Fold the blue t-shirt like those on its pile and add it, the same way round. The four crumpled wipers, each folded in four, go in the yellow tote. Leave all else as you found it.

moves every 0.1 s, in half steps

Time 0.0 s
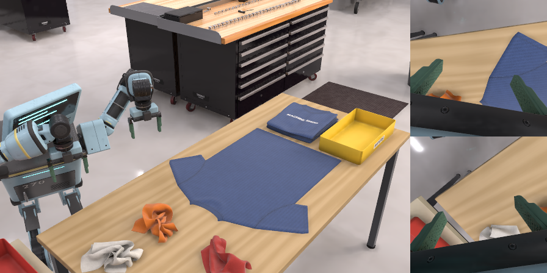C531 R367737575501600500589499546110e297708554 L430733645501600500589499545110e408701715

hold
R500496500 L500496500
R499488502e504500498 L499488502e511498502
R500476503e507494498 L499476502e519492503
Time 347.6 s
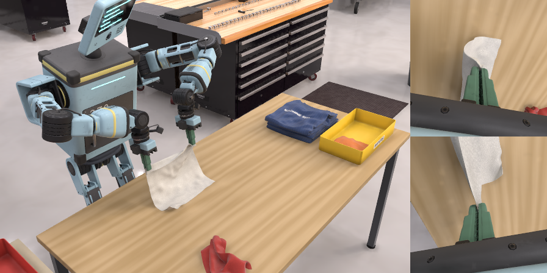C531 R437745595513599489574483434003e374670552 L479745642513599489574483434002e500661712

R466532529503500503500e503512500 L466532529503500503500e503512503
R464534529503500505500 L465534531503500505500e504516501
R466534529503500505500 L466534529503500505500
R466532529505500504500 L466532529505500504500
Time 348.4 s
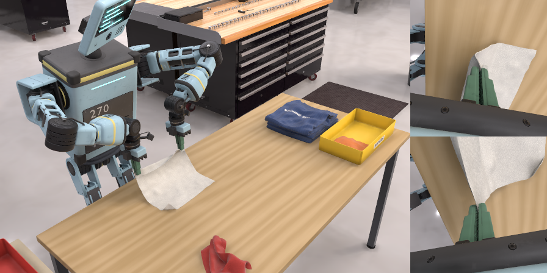C531 R424759607507600494574491434003e376678552 L466758654506600494574491434002e502668712

R488510508500500503500 L489510509e502516501
hold
R500502500
hold
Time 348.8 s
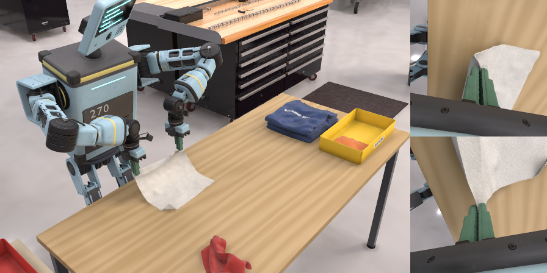C531 R423759608506600494574492434003e376679552 L465759655506600494574492434002e502670713

hold
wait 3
R508500494503500503500 L508502494503500503500
R516502488508500507500 L516502490508500507500
R527504481509502511500 L525504484511500512500
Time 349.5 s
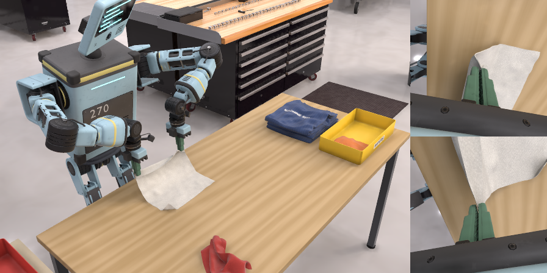C531 R424760606504600497575495434003e376679552 L466759654504600497575495434002e502670712

R534506477511500512500 L534508479512500513500
R537510474512500513500 L537510479512502513500
R537512474511500512500 L535512478511502512500
R537516474508500509500 L534518479508500509500
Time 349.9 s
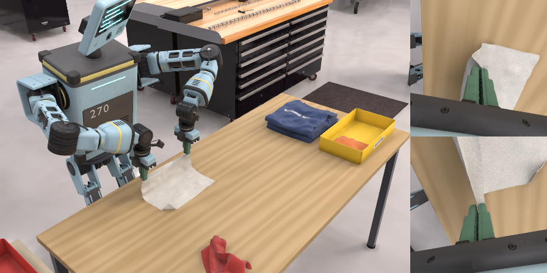C531 R432761601495600505574507433003e377682553 L474761649494600506574508433002e502672709

R535520475508500507500e516514512 L534522479506500505500
R534526477506500505500 L533526481506500505500
R531528477505500507500 L531528480506500505500
R531532477505500507500 L531530482505500507500
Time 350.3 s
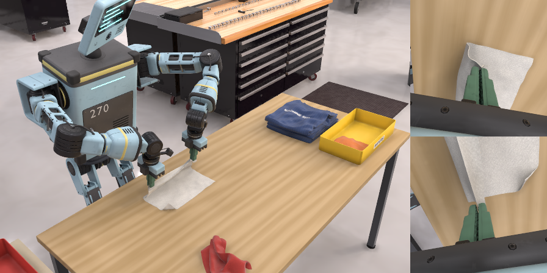C531 R439767595489599510574515434003e381686556 L481767645489599510573515434002e502676704

R533530478506500505500 L530530484505500507500
R528530480505500504500 L527530484505500504500e495518472
R526530480503500505500 L526530483505500504500
R524530481503500505500 L525530484505500504500
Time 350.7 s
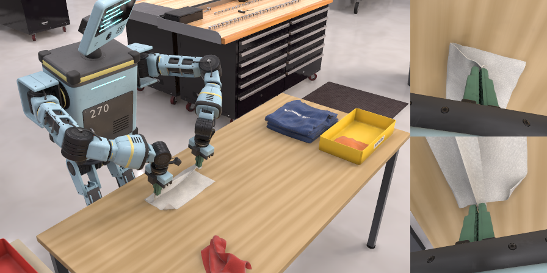C531 R445773591485598514573520435003e385692560 L487773641485598514573520434002e501681699

R523534483505500504500 L522534487506500505500
R518534486505500504500 L519534490505500504500
R511532491 L511532494503500503500
R507526495500500503500 L507526498502500501500
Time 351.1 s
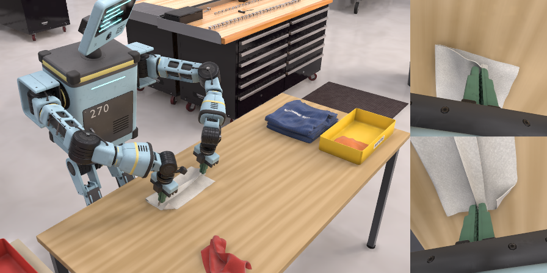C531 R449780588482597517572525435003e389698564 L490781639482597517572525435002e499687694

R503518497500500503500 L503516500502500501500
L502508501
L500504500
hold
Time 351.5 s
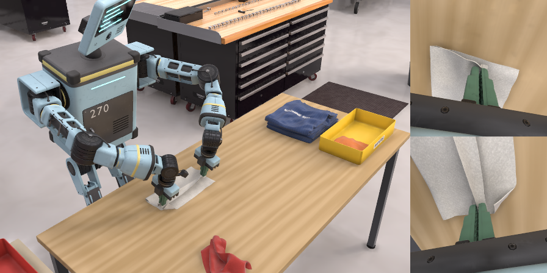C531 R450783588481597517572526436003e390700565 L491783638481597518572526435002e499689693

hold
hold
R500500500500500500521 L502500501500500500522
hold
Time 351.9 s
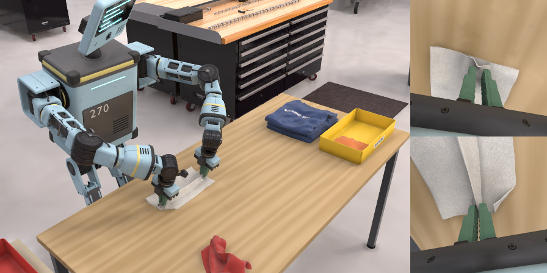C531 R449783588481597517572526435012e390700565 L491783639481597518572526435018e499689693

hold
hold
hold
hold
R504504495495500493500 L504502495494500495500
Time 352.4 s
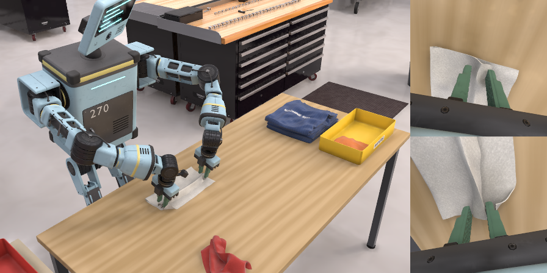C531 R450783588482597517572525435024e390700565 L491783638481597517572525435024e499689693

R509508492489500488500 L508506491489500488500
R516508485483502483500 L515508486485498481500e502486507
R523508480482500478500 L521508479482498478500e503484505
R527508476485500481500 L527506476483500483500e502492501
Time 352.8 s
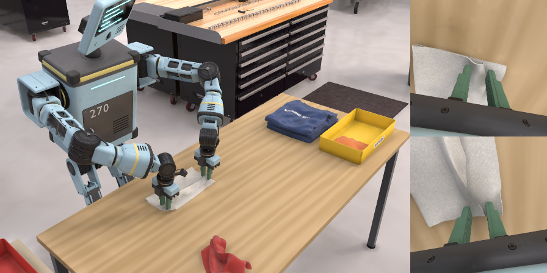C531 R453784584494600505574508433024e388698564 L495785635494600505575508434024e499687695

R528508477489500488500 L527508476489502488500e498502496
R532500475492500491500 L529502473491500492500e495502490
R531502474 L529502473494500495500
R528504474 L530502475
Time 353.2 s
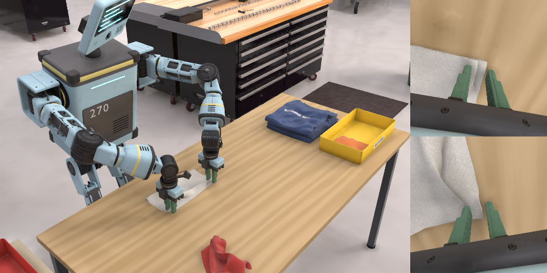C531 R460785578499600501574501433024e390698566 L501786629500600500574500433024e499687693

R530500475498500499500 L528498474
R527488478 L527486476
R522474482 L522474482
R513456488 L513454488
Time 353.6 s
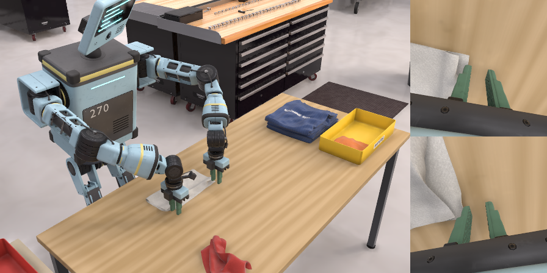C531 R465781574500600500574500433024e393699569 L506782625500600500574500433024e497688690

R505446494500498500500 L504442495500498500500
R500446497500490500500 L500446500500490500500e505462510
R496458499500482500500 L499458502500480500500
R490468499500472500500 L493468502500472500500
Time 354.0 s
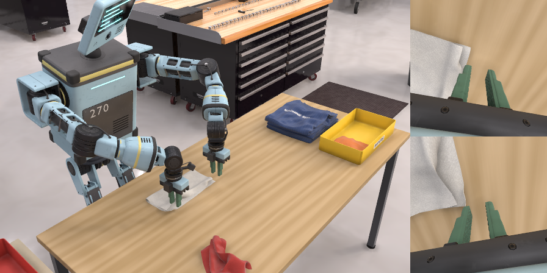C531 R464771573500600500580500441024e392692566 L506771624500600500581500441024e498681692

R486470498500466500500 L486472504500468500500
R478470494500466500500 L479472506500466500500
R473468495502466501500 L475470507500464500500
R464464492502464501500 L471466509500464500500
